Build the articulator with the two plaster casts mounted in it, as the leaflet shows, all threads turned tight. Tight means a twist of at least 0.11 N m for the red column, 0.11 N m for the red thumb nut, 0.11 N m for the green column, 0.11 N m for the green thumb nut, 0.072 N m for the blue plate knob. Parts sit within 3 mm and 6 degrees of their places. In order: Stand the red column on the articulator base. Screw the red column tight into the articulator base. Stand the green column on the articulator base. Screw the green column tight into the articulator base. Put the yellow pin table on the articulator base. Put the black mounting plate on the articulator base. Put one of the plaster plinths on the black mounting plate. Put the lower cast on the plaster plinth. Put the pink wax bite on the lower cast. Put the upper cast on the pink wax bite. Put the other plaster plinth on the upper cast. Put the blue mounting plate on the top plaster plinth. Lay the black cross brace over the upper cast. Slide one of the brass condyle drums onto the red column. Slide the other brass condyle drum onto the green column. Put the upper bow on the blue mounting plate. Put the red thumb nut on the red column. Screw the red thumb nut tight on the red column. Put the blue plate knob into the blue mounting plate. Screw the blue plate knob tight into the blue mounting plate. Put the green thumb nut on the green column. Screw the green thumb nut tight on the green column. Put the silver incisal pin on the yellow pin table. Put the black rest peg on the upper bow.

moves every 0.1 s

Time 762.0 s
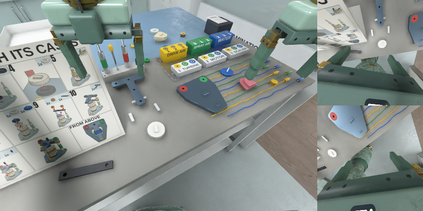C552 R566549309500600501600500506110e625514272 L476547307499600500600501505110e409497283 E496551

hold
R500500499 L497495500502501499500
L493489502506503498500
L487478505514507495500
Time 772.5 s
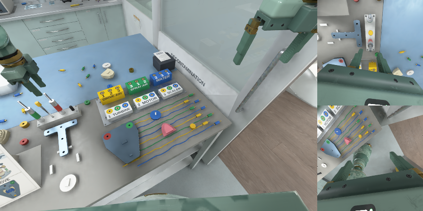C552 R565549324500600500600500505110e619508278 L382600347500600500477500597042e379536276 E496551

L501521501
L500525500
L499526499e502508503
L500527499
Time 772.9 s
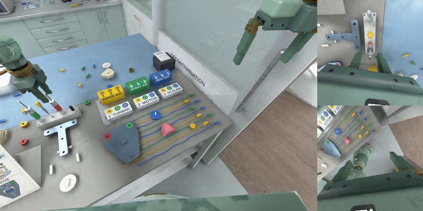C552 R565549324500600500600500505110e620508278 L382611348499600500477500597042e380540277 E496551

L500527500
L500526500
L500520499
L500513499
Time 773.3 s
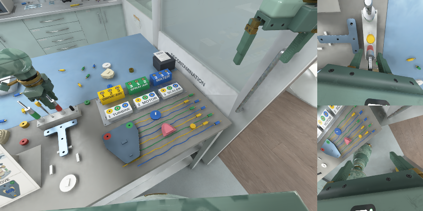C552 R565549324500600500600500505110e620508278 L383621348499600500477500597042e381545279 E496551

hold
L500501499
hold
L500500500500500500472
hold
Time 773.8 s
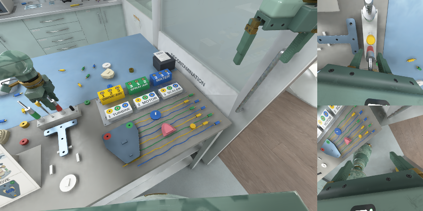C552 R565549324500600500600500505110e620508278 L382622348499600500477500597031e382545279 E496551

hold
hold
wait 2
L500491499500500500490
L503484498500502500500
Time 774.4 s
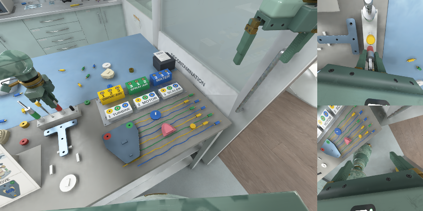C552 R565549324500600500600500505110e620508278 L383621348499600500477500597021e381545279 E496551

L517485492500509500500
L533490484500518500500
L543495478500527500500
L548498476499534499500
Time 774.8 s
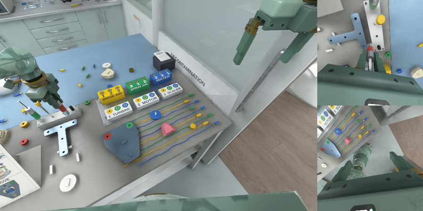C552 R565549324500600500600500505110e620508278 L395617341499600501503499600021e377542274 E496551

L549500476499538499500
L549500476499541500500
L550499476499542500500e503499504
L551500476499542500500e505499507
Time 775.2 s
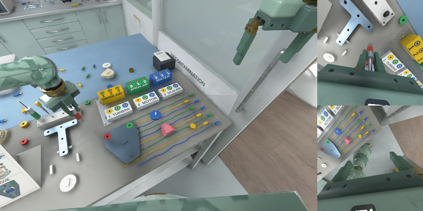C552 R565549324500600500600500505110e620508278 L416617331499600500559500580021e377542274 E496551

L551500475499540499500
L548500476499535499500
L544501479500529500500
L536503482500521500500
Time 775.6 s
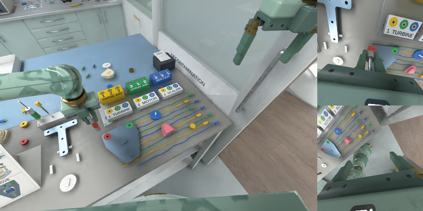C552 R565550324500600500600500505110e620508278 L437617321499600500592501538021e382544279 E496551

L520507490499511499500
L507511496
L500507499
L499502500
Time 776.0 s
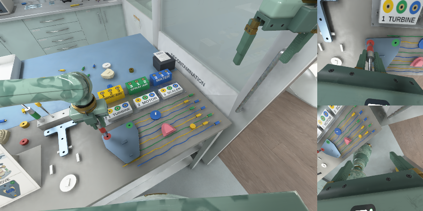C552 R565549324500600500600500506110e620508278 L442621318500600499596500529021e384546281 E496551

hold
hold
hold
hold
hold
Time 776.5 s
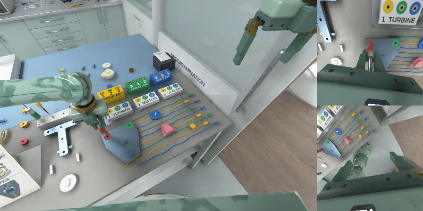C552 R565550324500600500600500505110e620508278 L442621318500600500596500529021e384546281 E496551

L501503499502500501500
L502506498503500501500
L501507498
L500507499
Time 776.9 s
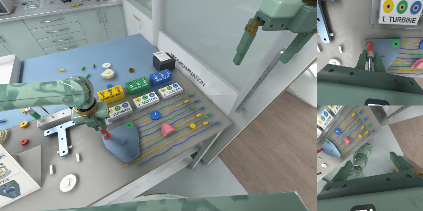C552 R565550324500600500600500505110e620508278 L443624318499600502596500529021e384547282 E496551

L500505499
L500503499
hold
hold
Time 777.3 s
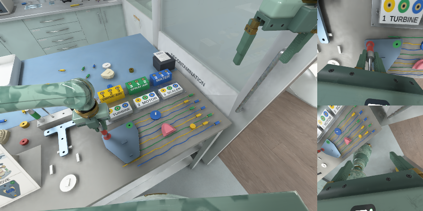C552 R565550324500600500600500505110e620508278 L443625318499600502596500529021e384548281 E496551

L500499500
hold
L500499500501504500500
L500500500500524500500
L500502500500545500500
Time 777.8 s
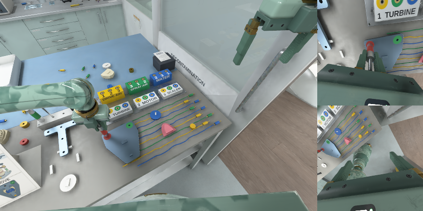C552 R565549324500600500600500505110e620508278 L443626318500600502600500504021e384549281 E496551

L500502500500553500500
L500501499500555500500
L500501499500555501500
L500501499500556501500
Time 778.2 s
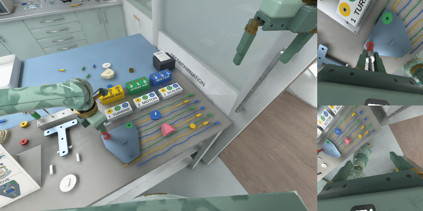C552 R565550324500600500600500505110e619508278 L443626318502600502569500428021e383551280 E496551

L500501499500556501500
L500501499500556501500
L500501499500557501500
L500501499500557501500
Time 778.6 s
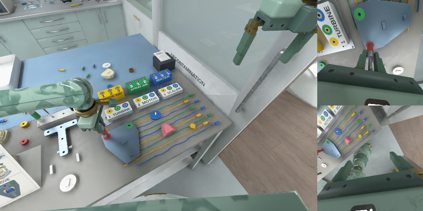C552 R565550324500600500600500505110e619508278 L443626318502600500490500400021e383553279 E496551

L500501499500556501500
L500501499500555501500e502502502
L500501499500556500500
L500501499500556500500
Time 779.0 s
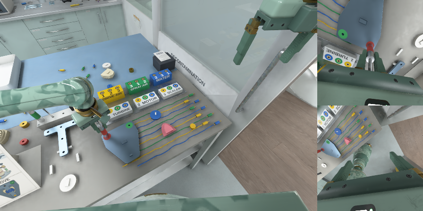C552 R565549324500600500600500505110e619508278 L443626318501600499419500441021e384554280 E496551

L500501499500557501500
L500501499500557501500
L500501499500556501500
L501501499500555501500
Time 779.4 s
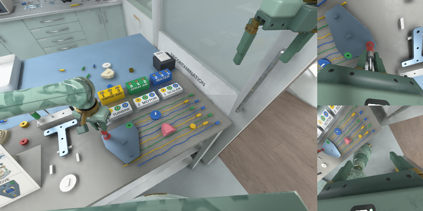C552 R565549324500600500600500505110e620508278 L443626318499600499403500523021e384556279 E496551

L501501499500556501500
L501502499500556501500
L501502499500557501500
L501502499500552501500
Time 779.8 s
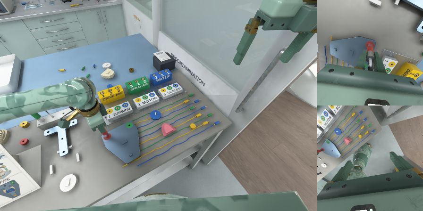C552 R565549324500600500600500505110e620508278 L443626318498600500453499588021e385558279 E496551

L501502499500533501500
hold
hold
hold
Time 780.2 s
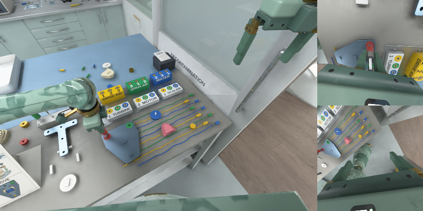C552 R565549324500600500600500505110e620508278 L443626318498600500471499596021e385559279 E496551

L501502499500500500511
hold
hold
hold
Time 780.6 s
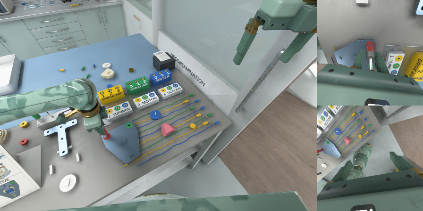C552 R565549324500600500600500505110e619507278 L443626318498600500471499596032e385559279 E496551

L500499499500487500500
L499498499500465500500
L499498499500451500500
L500499500500447500500e500491503
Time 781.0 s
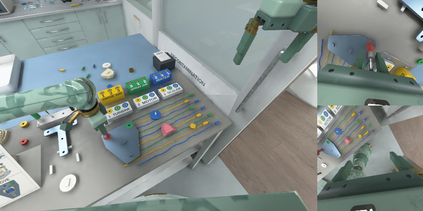C552 R565549324500600500600500505110e619508278 L443626317498600499425500566032e385558279 E496551

L500499500500446500500
L500499500500446500500
L500500499500446500500
L500499499500445500500
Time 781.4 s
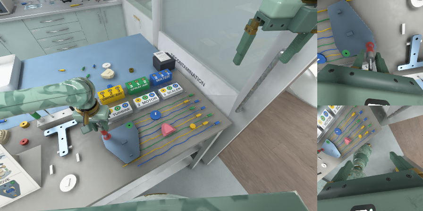C552 R565550324500600500600500506110e620508278 L443626317500600498401500489032e384556280 E496551

L500499500500446500500
L500500500500446500500
L501500500501446500500
L501499500501445500500
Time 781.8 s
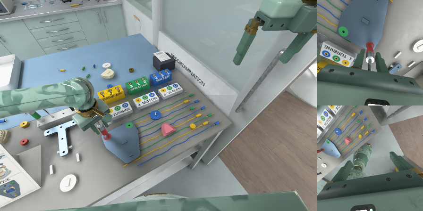C552 R565550324500600500600500505110e620508278 L443626318501600499441500419032e384554280 E496551

L500499500500445500500
L500500500500445500500
L500500500500447500500
L500499500500447499500
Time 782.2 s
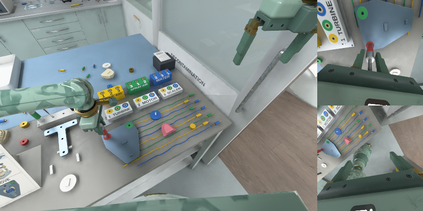C552 R565550324500600500600500505110e620508278 L443626318502600501520500402032e384553280 E496551

L500499500500446499500
L500500500500445500500
L500500500500445500500
L500499500500445500500
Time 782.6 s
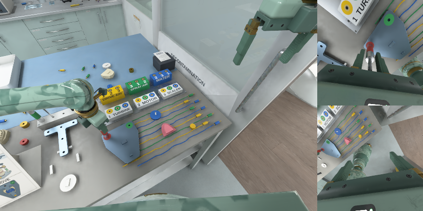C552 R565550324500600500600500505110e620508278 L443626318501600502586500449032e384551280 E496551

L500499500500446500500
L500500499500446500500e501493503
L500500499501446499500
L499499500501446500500
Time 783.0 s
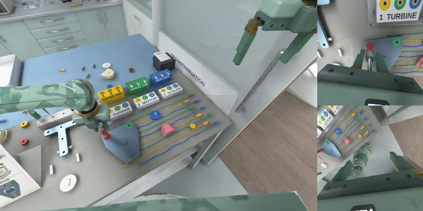C552 R565550324500600500600500505110e619508278 L443626318499600503595500530032e384549281 E496551

L499500499500446500500
L500500499500446499500
L500499500500458499500
L500499500500480500500
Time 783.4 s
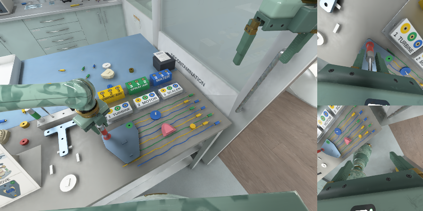C552 R565550324500600500600500505110e620508278 L442626318498600502556500583032e385547282 E496551

L500500500500495500500
hold
hold
L500499499500500500484
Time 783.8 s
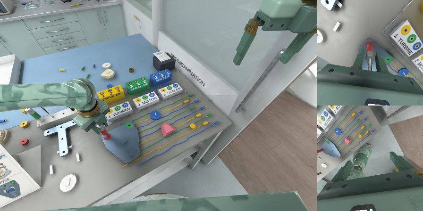C552 R565550324500600500600500505110e620508278 L443626318498600501554500584030e385547283 E496551

hold
hold
hold
L500500500500513500493
L500500500500535500500
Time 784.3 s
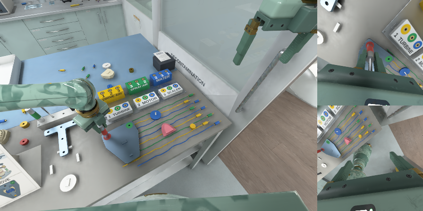C552 R565550324500600500600500505110e620508278 L443626318498600501561500580022e385547283 E496551

L501500500500550500500
L501500500500554501500
L501500500500554500500
L501500499500555500500
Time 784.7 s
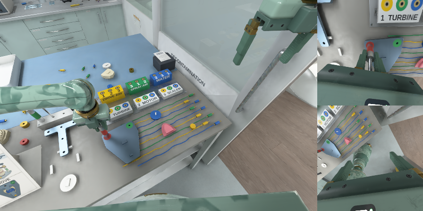C552 R565550324500600500600500505110e620508278 L443626318500600502599500513022e384549281 E496551

L501500499500554500500
L501500499500554500500
L501500499500555501500
L501500499500554501500
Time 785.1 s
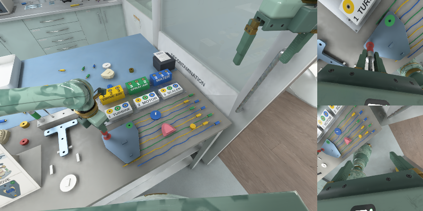C552 R565550324500600500600500505110e620508278 L443626318501600502576500435022e384551280 E496551

L501500499500554501500
L501500499500554501500
L501500499500555501500e500499501
L501500499500554500500
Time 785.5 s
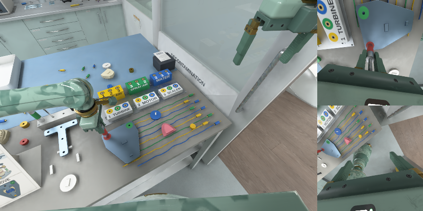C552 R565549324500600500600500505110e620508278 L443626318502600500503500400022e384552280 E496551

L501500499500554500500
L501500499500555501500
L500500499500554501500
L500500499500554500500
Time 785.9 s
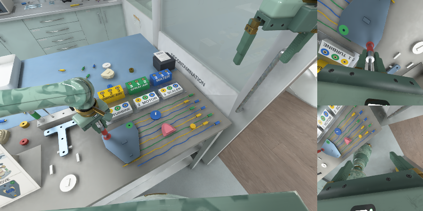C552 R565549324500600500600500505110e620508278 L443626318501600499429500430022e384554280 E496551

L500500499500554500500
L500500499500554500500
L500500499500554500500
L500500499500555501500
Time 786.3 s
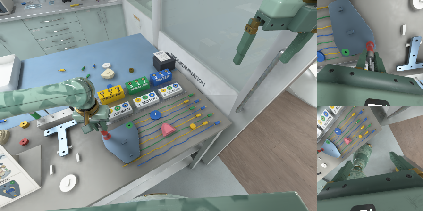C552 R565549324500600500600500505110e620508278 L443626318500600499400500506021e384556279 E496551

L500500499500555501500
L500500499499554501500
L500500499499554501500
L500500499500554500500
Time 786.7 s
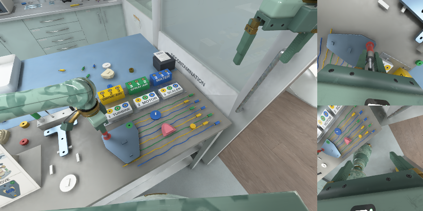C552 R565549324500600500600500505110e620508278 L443626318498600499437500578022e385558279 E496551

L500500499500542500500
L500500499500520500500
L500500499500505500500
hold
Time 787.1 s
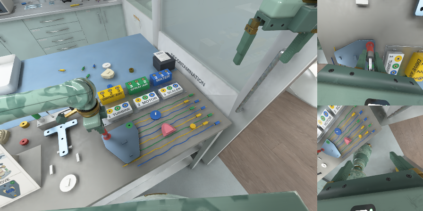C552 R565549324500600500600500505110e620508278 L442626318498600500471500596021e385559279 E496551

hold
L500500499500500500511
hold
hold
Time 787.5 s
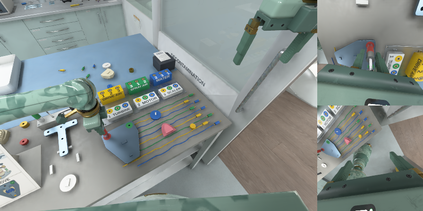C552 R565549324500600500600500505110e620508278 L442626318498600500471500596032e385559279 E496551

hold
L500499500500487500500
L500499500500465500500
L500500500500451500500
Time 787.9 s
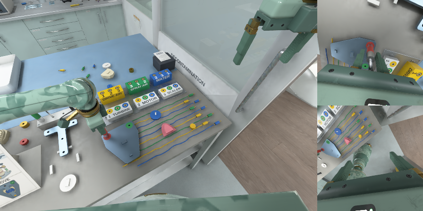C552 R565549324500600500600500505110e620508278 L442626318498600499440500580032e385558279 E496551

L500500500501447500500
L500499500501445500500
L500499500500446500500
L500499500500446500500
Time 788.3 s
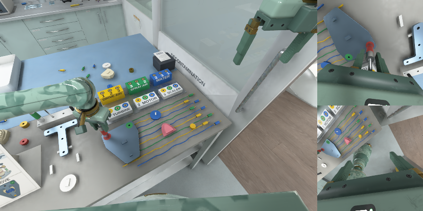C552 R565549324500600500600500505110e620508278 L443626318499600498400499510032e384557279 E496551

L501500500500446500500e499493502
L501500499500446500500
L500499500500446500500
L500499500500446500500
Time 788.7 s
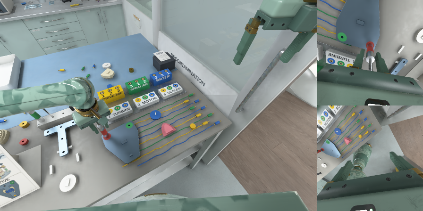C552 R565549324500600500600500505110e619507278 L443626318501600498426499433032e384554280 E496551

L500500500500446500500
L500500500501445500500
L500499500501446500500
L500499499500446499500
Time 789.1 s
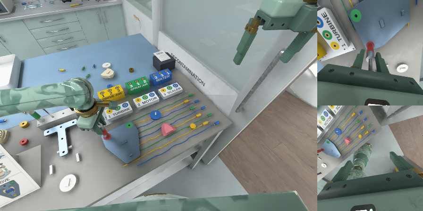C552 R565549324500600500600500505110e619507278 L443626318502600500500500400032e384553280 E496551

L501500500500446499500
L500500500500446500500
L500500500500446500500
L500499500500446500500
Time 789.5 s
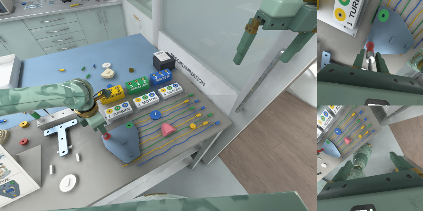C552 R565549324500600500600500505110e619507278 L443626318501600502574500433032e383551280 E496551

L500499500500446500500
L500500500500446500500
L500500500501445499500
L500499500501446499500
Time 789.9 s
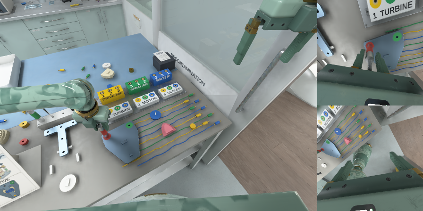C552 R565549324500600500600500505110e619507278 L443626318500600503600500510032e384550281 E496551

L499499499500446500500e502491504
L499500499500446500500
L500500499500446500500
L500500499500458500500
